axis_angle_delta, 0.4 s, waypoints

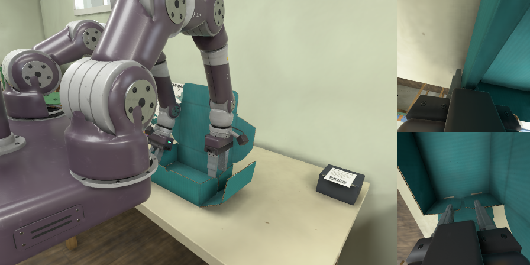R 463 -92 90, 1 -1 -100, 100 10 1, 50. L 400 170 32, -36 3 -93, 6 -100 -5, 14. Base. Camera -113 -510 451, 71 63 -32, 67 -74 5

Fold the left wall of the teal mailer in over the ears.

right position: -0.1 0.0 -0.9; rotation: 0.51 0.77 -0.39 0.7; gripper: 5.0
left position: -0.2 0.2 -1.3; rotation: 0.83 0.52 -0.19 0.9; gripper: 1.0
base: 0.0 0.0 0.0
